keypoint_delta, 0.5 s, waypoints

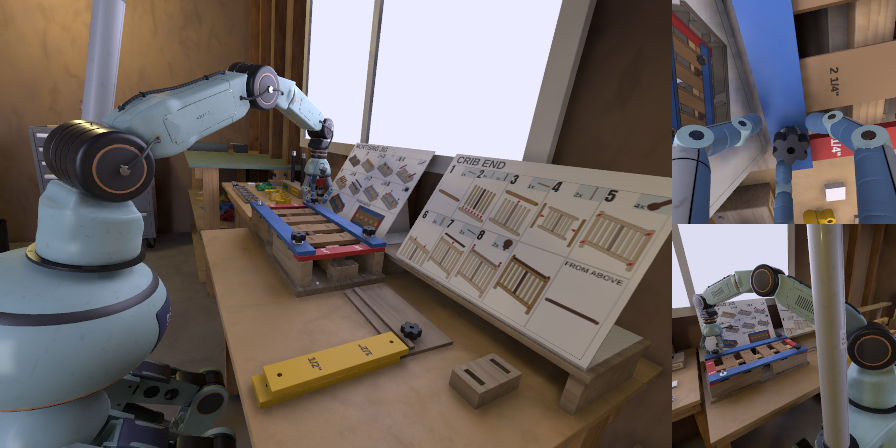R -57 230 1103, 0 100 0, -97 0 24, 54, tips 0 -32 147, 29 16 146, -35 20 148. Base. Camera 340, 2 28 96, 100 -8 0

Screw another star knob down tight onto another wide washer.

R491500506473500507529501494t500514498i488493498m510495497 B500500500
